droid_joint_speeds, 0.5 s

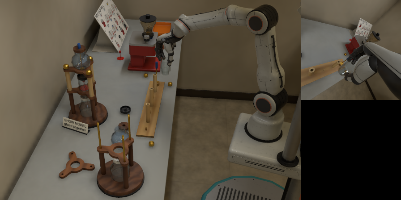R joints 22 11 105 -31 34 21, 634 -261 239, -1 -5 -100, 80 -59 2, 49, tips 22 30 176, 34 100 178, 9 100 177, -15 61 79, -31 59 72. Torso joints 471. Base. Camera 75 1395 1244, 29 -75 -59, -93 -36 -1

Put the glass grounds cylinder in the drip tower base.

[-0.38, -0.24, 0.15, -0.11, 0.15, 0.10, 0.75, 0.000, 0.000, 0.000, 0.000, 0.000, 0.000, 0.000, 0.000, 0.000, 0.000, 0.000, 0.000, 0.000, 0.000, 0.000, 0.000, 0.000, 0.000, 0.000]
